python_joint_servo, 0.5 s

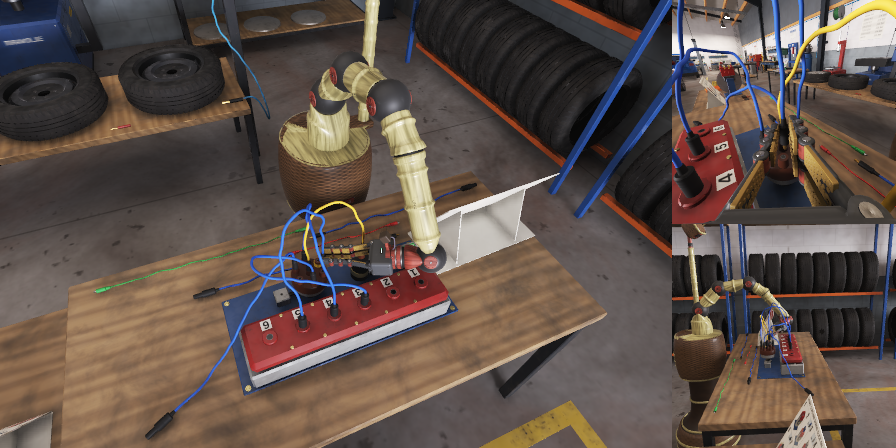R joints 3 44 28 69 -57 100 -32, 553 -258 185, -57 -79 -20, -81 59 0, 14. Torso joints 222. Base. Camera 1128 -549 1059, -58 31 -75, 46 89 1
arm.servo_j([0.056, 0.771, 0.482, 1.199, -0.995, 1.750, -0.566])
arm.gripper.move(0.014)
torso.move(0.222)
base.move(0.000, 0.000, 0.000)

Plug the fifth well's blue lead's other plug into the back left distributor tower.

arm.servo_j([0.059, 0.774, 0.487, 1.200, -0.998, 1.746, -0.559])
arm.gripper.move(0.000)
